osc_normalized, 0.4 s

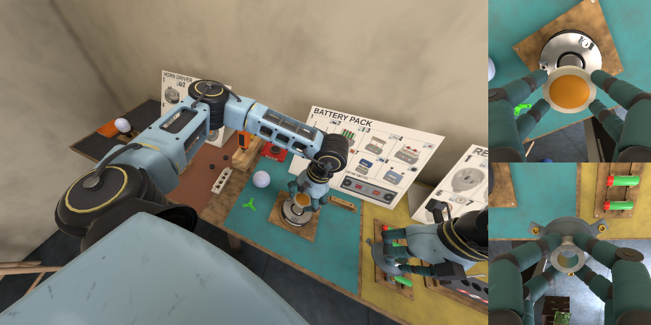R 394 -163 197, 0 0 -100, 26 -96 0, 10, tips 18 -15 129, 19 11 130, -19 11 130, -19 -13 130. L 427 70 128, 0 1 -100, -25 -97 -1, 43, tips 19 29 131, 19 -30 131, -19 -30 131, -19 30 131. Base. Head 41 50. Camera 111 50 617, 48 42 -77, 66 -75 0

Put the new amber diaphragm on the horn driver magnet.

[0.000, 0.000, 0.000, 0.000, 0.000, 0.000, 1.00, 0.000, 0.000, 0.000, 0.000, 0.000, 0.000, 0.000, 0.000, 0.000, 0.000, 0.000, 0.000, 0.006, -0.005, -0.311, -0.007, -0.005, -0.013, 0.50, 0.000, 0.000, 0.000, 0.000, 0.000, 0.000, 0.000, 0.000, 0.000, 0.000, 0.000, 0.000, 0.000, 0.000, 0.000, 0.000, 0.000]
